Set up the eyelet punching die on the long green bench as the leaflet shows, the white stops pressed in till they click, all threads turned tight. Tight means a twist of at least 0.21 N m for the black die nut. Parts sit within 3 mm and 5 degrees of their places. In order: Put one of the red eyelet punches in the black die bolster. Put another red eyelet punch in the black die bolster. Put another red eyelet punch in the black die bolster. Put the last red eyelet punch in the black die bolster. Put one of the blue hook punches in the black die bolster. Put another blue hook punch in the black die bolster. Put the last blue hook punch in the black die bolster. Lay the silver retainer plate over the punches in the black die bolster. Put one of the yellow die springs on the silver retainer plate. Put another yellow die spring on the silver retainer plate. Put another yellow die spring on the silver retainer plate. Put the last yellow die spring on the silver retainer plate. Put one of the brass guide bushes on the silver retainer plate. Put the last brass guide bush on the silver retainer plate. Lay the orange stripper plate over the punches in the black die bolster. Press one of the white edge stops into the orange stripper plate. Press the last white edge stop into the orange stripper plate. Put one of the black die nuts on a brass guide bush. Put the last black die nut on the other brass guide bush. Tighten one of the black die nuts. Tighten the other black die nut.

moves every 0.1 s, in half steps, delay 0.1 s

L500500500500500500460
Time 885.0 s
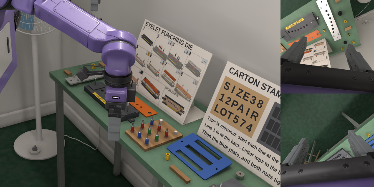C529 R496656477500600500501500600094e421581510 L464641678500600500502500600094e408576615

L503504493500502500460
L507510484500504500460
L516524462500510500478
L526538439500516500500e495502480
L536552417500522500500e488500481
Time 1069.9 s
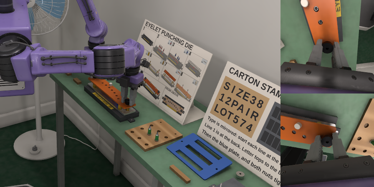C529 R504712604500600500580500440026e487630526 L467712655500600500401500484026e425584662

R500500500500636500500 L500500500500632500500
R500500500500636500500 L500500500500630500500
R498500501500636500500e491460520 L500500500498630501500e494526574
R498500501500636500500 L500500500498632501500
R498500501500636500500 L500500500500632500500e493536580
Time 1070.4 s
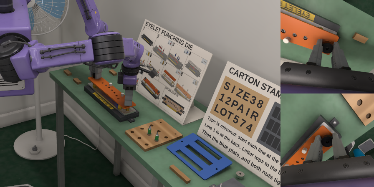C529 R504712604500600500491500400026e486622529 L467712655500600500432500574025e424588676

R498500501501634502500 L500500500500632500500
R498500501501634502500e488462526 L500500500500630500500
R498500501500636500500 L500500500500630500500
R499500503500636500500e482462532 L500500500500632500500e491546562
R499500503500636500500 L502498499500632500500
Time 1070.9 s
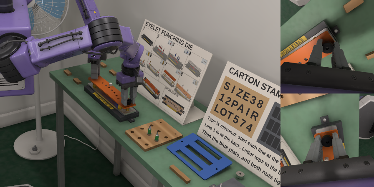C529 R504712604500600500407500464026e482612537 L467712655500600500534500594025e422598695

R499500503500634500500 L502498499500632500500e490550556
R501500502500636500500 L502498499500632500500
R501500502500636500500e474462542 L502498499500632500500
R501500502500636500500 L502498499500632500500
R501498502500634500500 L502498499500632500500e492544536
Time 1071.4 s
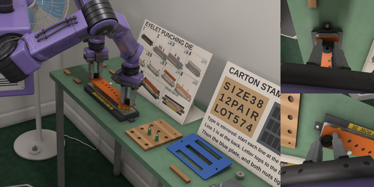C529 R504712604500600500420500561026e476603545 L467712655500600500597500523025e421608705

R501498502500634500500 L502498499500632500500
R501500502500636500500 L502498499500632500500
R501500502502636499500e463474551 L502498499500632500500e492538526
R501500502502636499500 L502498499500632500500
R501498502500634500500 L502498499500632500500
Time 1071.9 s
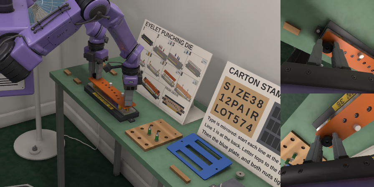C529 R504712604500600500510500600026e469597557 L467712655500600500572500431025e419617711

R501498502500634500500 L502498499500632500500e493534519
R501498502500634500500 L502498499500632500500
R501498502499636498500e464492548 L502498499500632500500
R501498502499636498500e470494540 L502498499500632500500
R500498500499634498500 L502498499500632500500
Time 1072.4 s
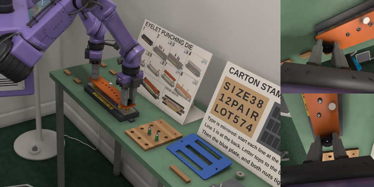C529 R504712604499600500585500553026e462595565 L467712655500600500492500400025e418622714

R500498500500634500500e479498527 L502498499500632500500e495528510
R500498500500626500500e486500516 L502498499500626500500
R500498500500590500500 L502498499500588500500
L502498499500546500500
R500498500500514500500
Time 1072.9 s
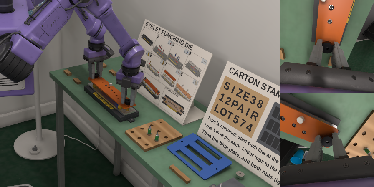C529 R504712604500600500591500459026e458595571 L467712655500600500414500450025e417628716

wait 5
R500496500
hold
hold
R500496500500500500513 L502498499500498500514
hold
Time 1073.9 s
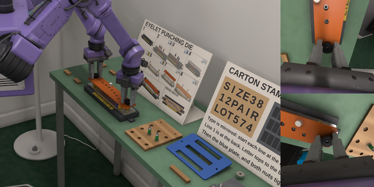C529 R504712604500600500590500457039e458595571 L467712656500600500412500453034e417628716

hold
hold
R499502498500476500500 L499500498500476500500
R499500498500436500500 L499500498500436500500
R500500500500396500500e530500460 L499500498500396500500e503480493
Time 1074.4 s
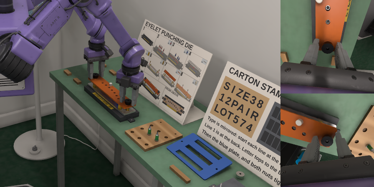C529 R504711604500600500595500469039e459594570 L467712655500600500419500441039e417627716

R500500500500376500500 L500500500500376500500
R500500500500370500500 L500500500500370500500
R500500500500370500500e538510448 L500500500500370500500e504472488
R500500500500370500500 L498500501500368500500
R500500500500370500500 L497500499500368500500
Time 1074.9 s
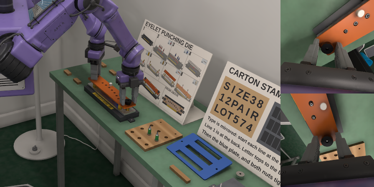C529 R504711604500600500580500560039e467596559 L467712655500600500501500400039e418621713

R500500500500370500500 L500498500500368500500e505468485
R499500498500370500500 L500498500500370500500
R500500500500370500500e537528446 L500500500500370500500
R500500500500370500500 L500500500500370500500
R500500500500370500500 L499500498498370501500e507466477
